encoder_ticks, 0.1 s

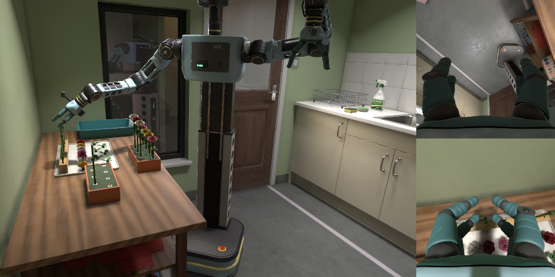R joints -17 44 23 88 8 -52 144, 412 -688 228, 41 -65 -64, -84 -54 0, 22, tips 19 -19 131, 19 19 131, -19 19 131, -19 -19 131. L joints 127 79 -100 94 -81 116 -73, 406 449 547, 0 0 -100, 0 -100 0, 112, tips 19 66 131, 19 -66 131, -19 -66 131, -19 66 131. Torso joints 880. Base. Camera 1543 379 578, -93 -24 -29, -26 96 3
1850,2547,2312,3053,2141,1453,3687,22,19,-19,131,19,19,131,-19,19,131,-19,-19,131,3494,2949,909,3120,1129,3365,1212,112,19,66,131,19,-66,131,-19,-66,131,-19,66,131,880,0,0,2048

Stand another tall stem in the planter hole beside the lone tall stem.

1875,2532,2272,2994,2107,1504,3710,22,19,-19,131,19,19,131,-19,19,131,-19,-20,131,3494,2950,909,3121,1129,3364,1212,112,19,66,131,19,-66,131,-19,-66,131,-19,66,131,881,0,0,2048
